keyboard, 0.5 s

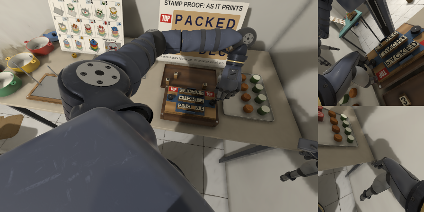R 420 437 40, 0 100 0, 83 0 56, 96, tips 15 -12 123, 21 106 124, 4 106 125, -13 107 122, -28 104 102. L 250 466 321, 0 100 0, 24 0 97, 16, tips 16 -23 124, 15 -63 124, 6 -43 74, -10 -40 65, -21 -39 59. Base. Head 56 60. Camera 547, 0 87 50, 100 0 0

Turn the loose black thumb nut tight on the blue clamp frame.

L> a9 s13 z7 index 0 -8 1
